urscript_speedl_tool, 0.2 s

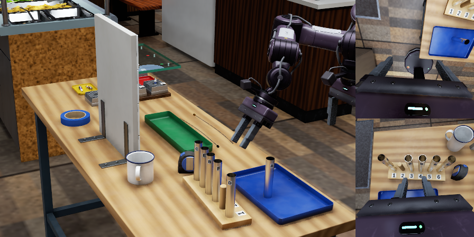R 183 699 1538, -51 81 -27, -47 0 88, 35. L 420 568 1328, 0 100 0, -45 0 89, 110. Camera 1682, 0 38 93, 100 -1 0

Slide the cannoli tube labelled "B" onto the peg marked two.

speedl(in_tool([0.109, 0.074, 0.074, -0.24, 0.00, 0.33]), a=5) # right
rq_move(173) # right
speedl(in_tool([0.000, 0.000, 0.000, 0.00, 0.00, 0.00]), a=5) # left
rq_move(0) # left
